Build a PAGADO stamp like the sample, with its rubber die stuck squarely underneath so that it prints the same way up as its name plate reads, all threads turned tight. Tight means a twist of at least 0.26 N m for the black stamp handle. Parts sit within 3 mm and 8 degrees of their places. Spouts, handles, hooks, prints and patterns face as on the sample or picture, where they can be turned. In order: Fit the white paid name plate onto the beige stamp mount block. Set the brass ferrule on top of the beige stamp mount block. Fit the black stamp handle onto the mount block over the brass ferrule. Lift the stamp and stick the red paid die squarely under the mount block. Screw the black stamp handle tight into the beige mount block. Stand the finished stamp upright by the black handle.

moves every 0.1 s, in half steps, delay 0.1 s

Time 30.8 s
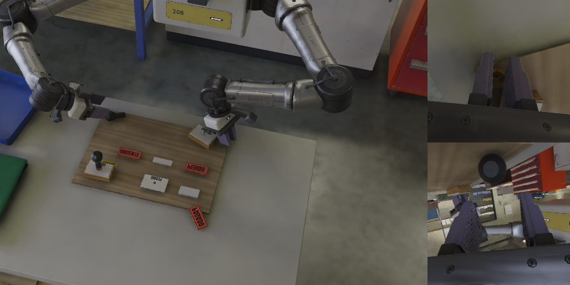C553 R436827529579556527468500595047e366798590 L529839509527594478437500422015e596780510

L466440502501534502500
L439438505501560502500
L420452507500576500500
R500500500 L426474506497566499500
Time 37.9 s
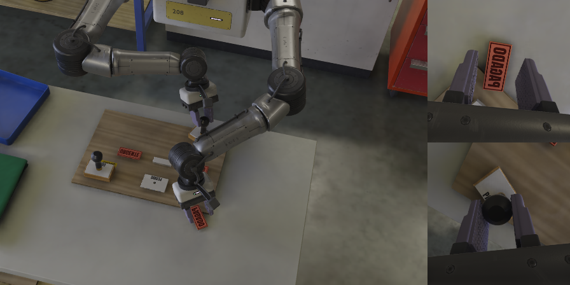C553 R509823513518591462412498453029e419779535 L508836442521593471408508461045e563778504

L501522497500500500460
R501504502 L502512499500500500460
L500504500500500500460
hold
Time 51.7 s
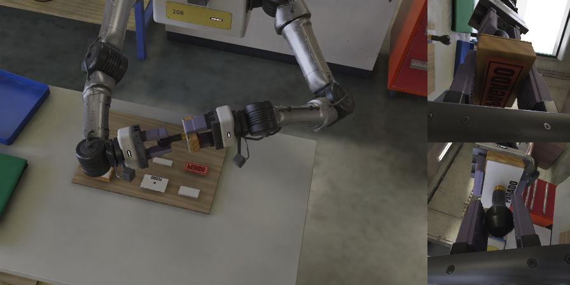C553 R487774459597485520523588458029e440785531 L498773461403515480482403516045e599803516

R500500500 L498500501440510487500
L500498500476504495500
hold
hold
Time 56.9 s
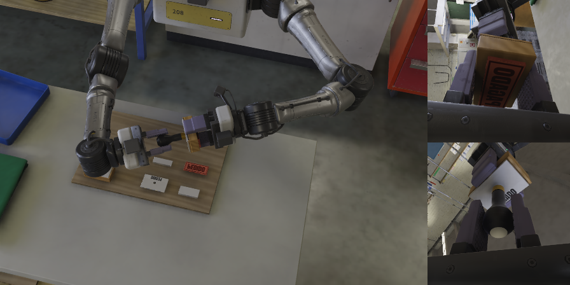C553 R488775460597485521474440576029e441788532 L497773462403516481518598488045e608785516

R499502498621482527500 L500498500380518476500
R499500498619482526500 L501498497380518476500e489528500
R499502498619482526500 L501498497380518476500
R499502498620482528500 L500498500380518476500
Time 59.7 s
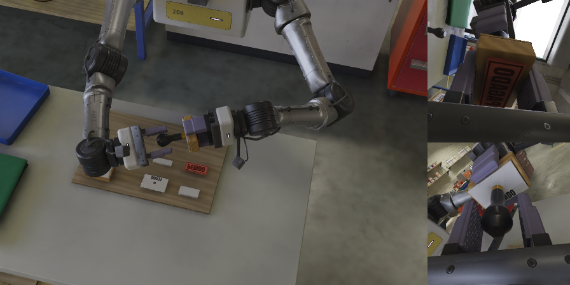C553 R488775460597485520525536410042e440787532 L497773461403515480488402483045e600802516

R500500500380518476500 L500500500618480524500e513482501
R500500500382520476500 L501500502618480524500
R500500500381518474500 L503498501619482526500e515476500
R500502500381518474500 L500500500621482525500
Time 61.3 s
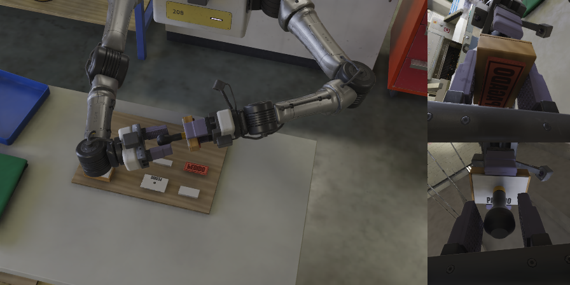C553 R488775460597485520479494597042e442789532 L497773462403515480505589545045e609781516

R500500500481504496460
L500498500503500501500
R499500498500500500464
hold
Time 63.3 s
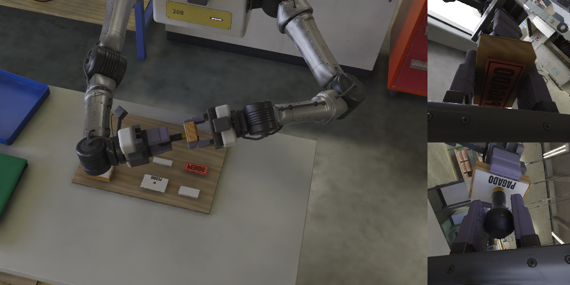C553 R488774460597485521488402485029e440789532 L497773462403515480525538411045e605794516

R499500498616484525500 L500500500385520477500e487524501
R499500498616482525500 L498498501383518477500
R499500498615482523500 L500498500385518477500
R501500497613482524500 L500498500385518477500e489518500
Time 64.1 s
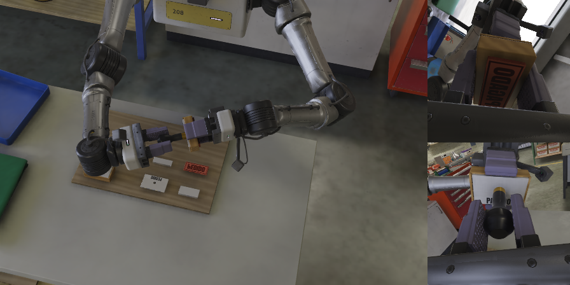C553 R488774460597485520523522405029e439787532 L497773461403515480491405470045e600802516

R500500500551492510500 L500498500449508490500
hold
R499500498507498501500 L500500500493502499500
hold
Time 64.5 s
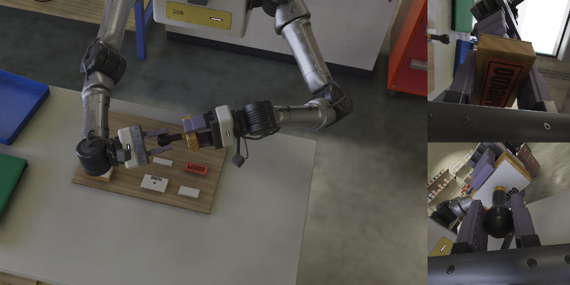C553 R488774460597485520525555421029e439787532 L497773461403515480483402505045e599803516

hold
R500500500 L501500502497502499520
hold
hold
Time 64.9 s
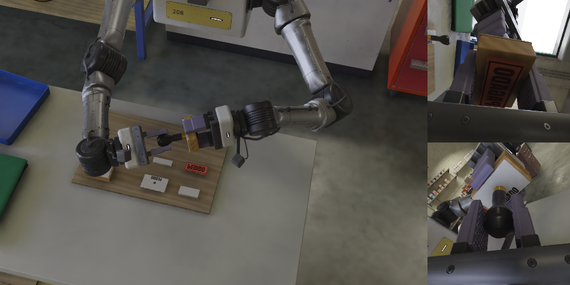C553 R488774459597485521525556421029e439786531 L497773461403515480484402506045e599804516

R500500500503500501500
L500500500497500499500
hold
L503500501
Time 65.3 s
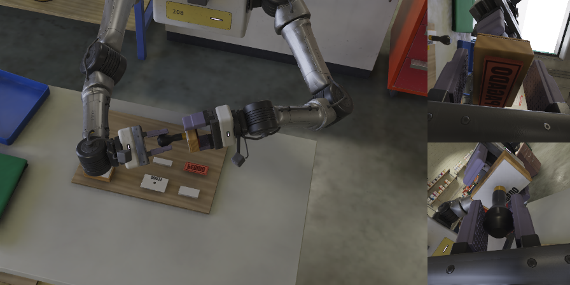C553 R488774460597485520525557422029e439786532 L497773461403515480483402508065e599804516

L512498503
R500500500497500499500 L526496504
R502504505486502502500e495518502 L551494506500498496500
R506510513466504506500 L574490504502496486500
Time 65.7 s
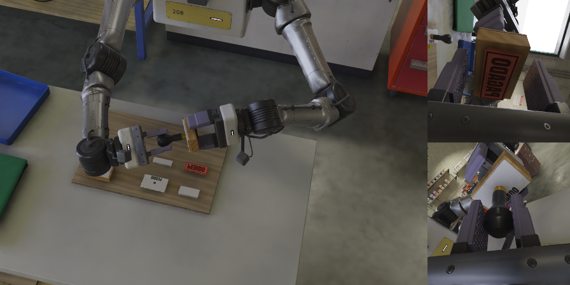C553 R488774460597486521525556421029e439786532 L501772462403515480483402508065e601804517

R511522524435504511500 L594488495505490472500
R515532533409502516500 L600488484506484458500e564424516
R516536537392494517500 L600490478507478451500
R515538539386488520500 L597488477508478448500
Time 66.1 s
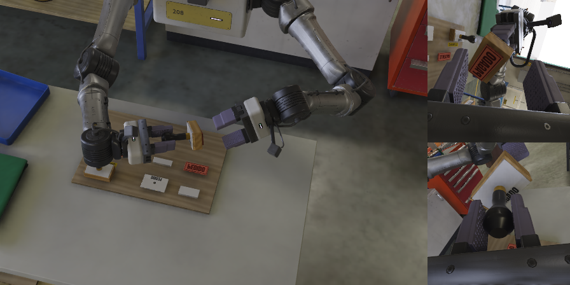C553 R490779465598506520520512403029e433793534 L520770461411537472461408502065e613795520

R516538541384478521500 L575492482506484460500
R513540540386470520500 L547494488503490472500
R515538539389460521500 L522500495502494486500
R515538539393454521500
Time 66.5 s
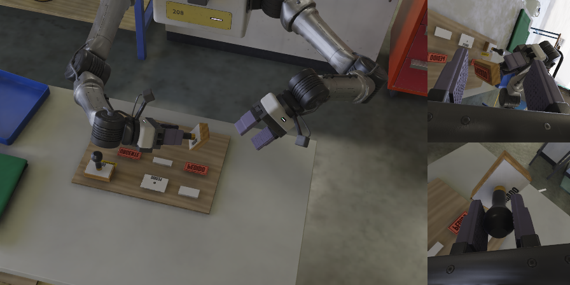C553 R494788473591537519539443428029e426798536 L534769457427559465439421494065e618783522

R513536540398446521500
R511538539403438523500e491504504
R511536539407430526500e496500502
R513536538411424526500
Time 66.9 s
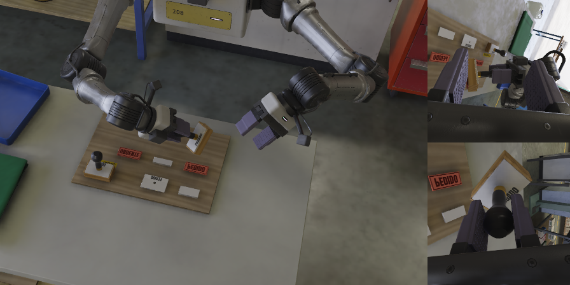C553 R496796481575565516565424502029e423799538 L534769457428560465439421493065e619782522

R513534538420416527500
R511534539425412529500
R511534539432406530500
R511534539439402531500
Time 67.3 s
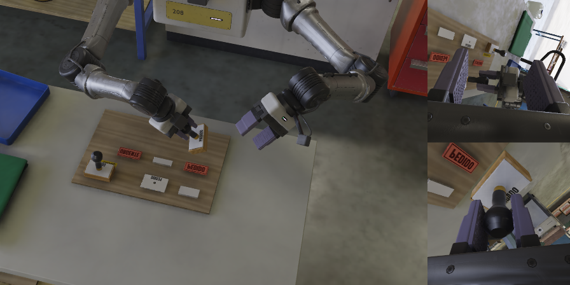C553 R499803489551586510552460575029e423797537 L534769457428560465439421493065e619782522

R511532539449398533500
R511532539456396535500e510464489
R510532537466396537500e512454488
R507534536474400535500e516448486
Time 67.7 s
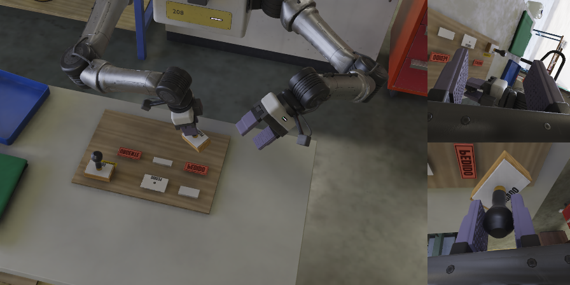C553 R501810498522597504489498599029e424792536 L534769457428560465439421493065e619782522

R506540528484420529500e513456490
R504548520492446521500e508476494
R502548510496472511500e508506499
R502546504e501520502
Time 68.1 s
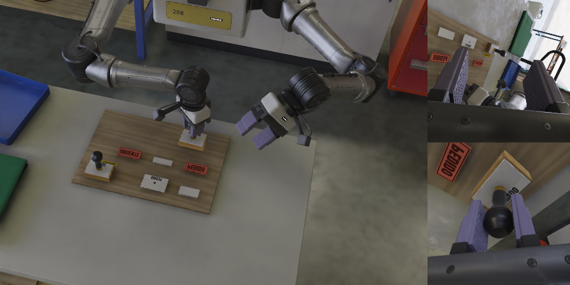C553 R502819503501600500442501582029e426784534 L534769457428560465439421493065e619782522

R500534500500498500500e499516503
R499524498e499514503
R499510498
R500508500500502500531
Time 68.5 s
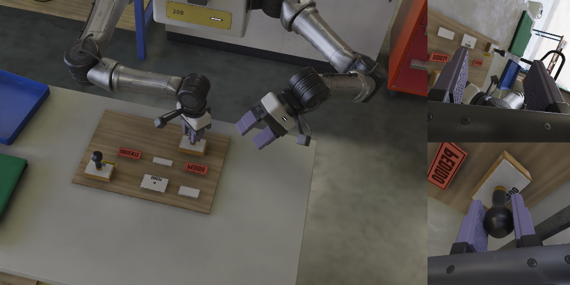C553 R502825503501600499440501580029e427787534 L534768457428560465439421493065e619782522

R500508500
L500500500
hold
hold
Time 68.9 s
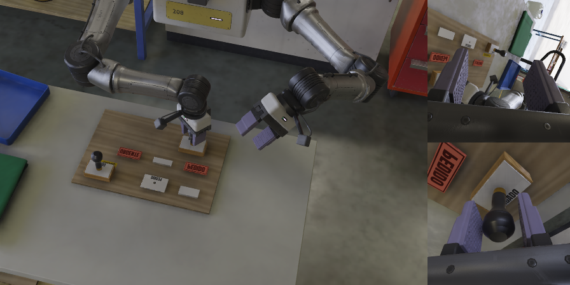C553 R502827503501600500441501581047e427788534 L534769457428560465439421493065e619782522

hold
hold
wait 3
L499502498
hold
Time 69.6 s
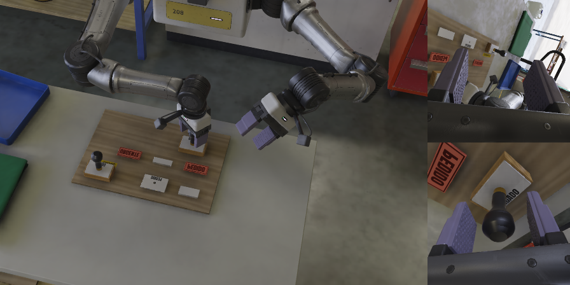C553 R502826503501600499441501581060e427788534 L534768457428560465439421493065e619782522

hold
hold
R500486500
R499468503
R496442511495500498500
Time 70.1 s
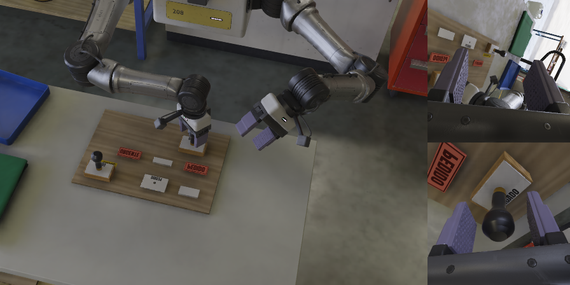C553 R502826503501600499441501581060e427788534 L534769457428560465439421493065e618782522

R489424520487500495500
R480416539475500489500
R476422554468500486500
R477442552470500487500
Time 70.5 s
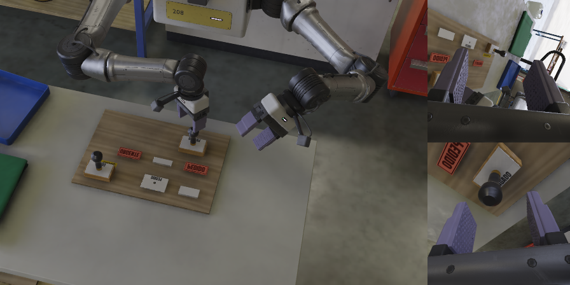C553 R500811507505599490441511580060e421780535 L534769457428560465439421493065e618782522

R486462537479500492500
R495482518489500496500
hold
hold
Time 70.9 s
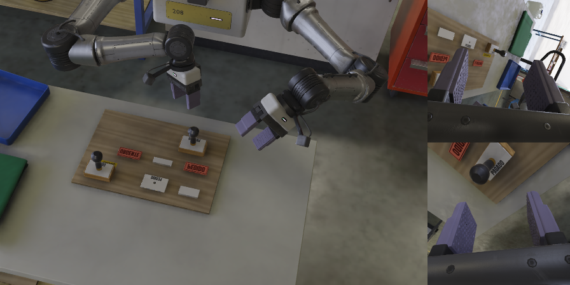C553 R497802515511596474442528577060e413777538 L534769457428560465439421493065e618782522

hold
hold
hold
hold
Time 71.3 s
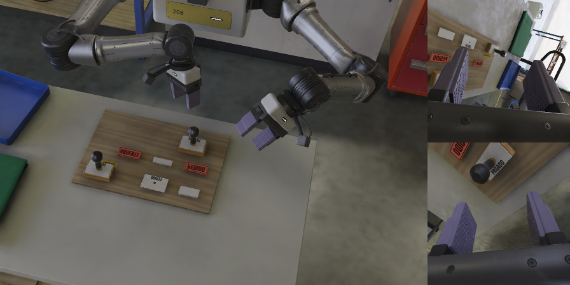C553 R497802515511596474442528577060e413777538 L534769457428560465439421493065e618782522

hold
hold
hold
hold
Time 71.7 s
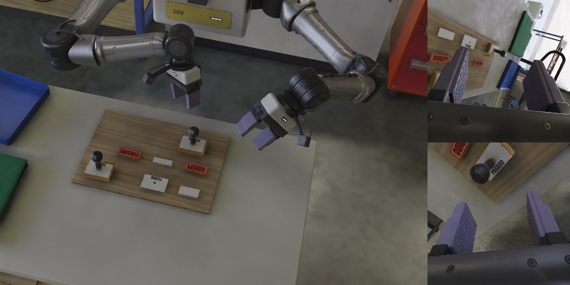C553 R497802515511596474442528577060e413777538 L534769457428560465439421493065e618782522

done
